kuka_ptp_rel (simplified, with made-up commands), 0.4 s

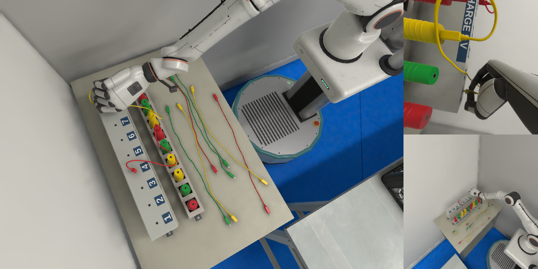R joints 12 58 76 -5 -34 -47, 949 -195 168, 65 -61 -45, 73 67 15, 0, tips 23 53 154, 26 79 157, 9 65 89, -14 62 79, -31 59 72. Torso joints 580. Base. Camera 849 273 891, -20 -25 -95, -89 45 7

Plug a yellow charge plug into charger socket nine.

PTP_REL {A1 0.14, A2 0.20, A3 0.35, A4 0.23, A5 -1.40, A6 0.88}
GRIP(0.1)
SET_thumb({thumb_x 1.0, thumb_y 9.2, thumb_z -6.1})
SET_index({index_x 1.7, index_y -10.0, index_z -6.8})
